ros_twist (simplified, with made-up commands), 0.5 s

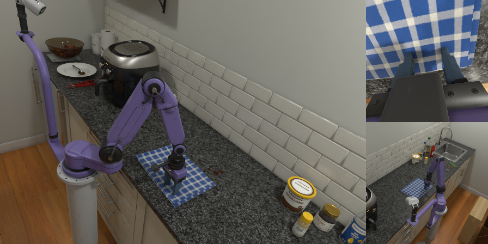R 288 -230 16, 0 0 -100, -3 -100 0, 52. Camera -245 -765 809, 60 60 -53, 77 -62 16

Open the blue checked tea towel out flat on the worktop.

twist: {linear: {x: -0.040, y: -0.054, z: 0.001}, angular: {x: 0.00, y: 0.00, z: 0.03}}
gripper: {position: 0.052}
